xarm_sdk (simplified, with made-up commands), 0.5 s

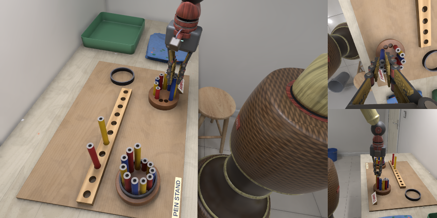R 470 -3 139, 0 1 -100, 100 -9 0, 14. Camera 435 506 553, 7 -65 -75, -97 -23 10
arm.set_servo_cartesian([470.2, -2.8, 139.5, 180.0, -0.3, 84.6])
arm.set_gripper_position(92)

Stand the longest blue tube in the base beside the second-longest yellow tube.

arm.set_servo_cartesian([470.3, -2.7, 139.3, 180.0, -0.3, 84.9])
arm.set_gripper_position(191)
